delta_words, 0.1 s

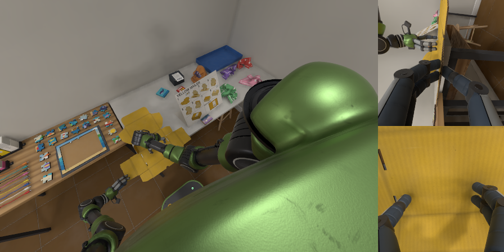R -228 898 348, 2 100 -4, -78 -1 -62, 100, tips 0 -59 145, 12 58 147, -12 58 146. L -412 914 129, 64 6 77, -4 100 -5, 0, tips 0 7 145, 12 -7 146, -12 -7 147. Base. Camera 925, 0 86 50, 100 0 0

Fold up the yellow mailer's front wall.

R right 2 away 7 tipnear 9 cw 2 tipright 7 close 1t500500500i500500500m500500500 L right 1 tipaway 0t500477487i500516492m500519490 B500500500
